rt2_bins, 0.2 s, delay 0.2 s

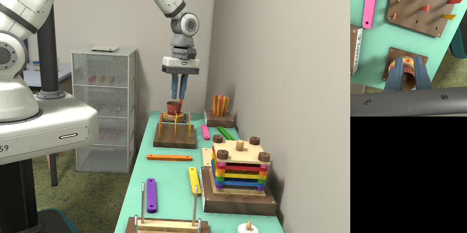R 161 483 786, 1 -6 -100, -28 -96 5, 15. Camera 932 -148 1040, -74 60 -31, 61 79 5

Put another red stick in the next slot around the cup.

0 140 117 117 131 128 107 218
